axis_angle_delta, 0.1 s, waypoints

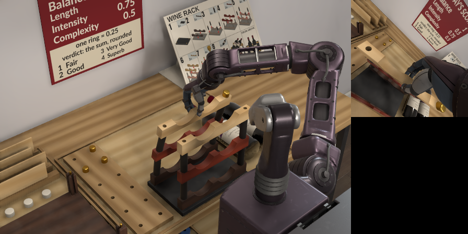R 497 -196 270, -11 0 -99, 99 -1 -11, 20, tips 13 23 104, 20 55 106, 5 55 105, -9 34 52, -18 33 47. Base. Camera -443 645 1209, 62 -50 -61, -64 -77 -1

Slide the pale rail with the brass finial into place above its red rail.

position: 0.7 0.0 0.1; rotation: 0.24 -0.73 0.64 1.1; gripper: 0.5; thumb: 0.1 1.2 -0.3; index: -0.1 -0.7 -0.2; middle: 0.0 -0.5 -0.2; ring: 0.0 0.0 -0.2; little: 0.1 0.1 -0.2
base: 0.0 -0.1 0.0
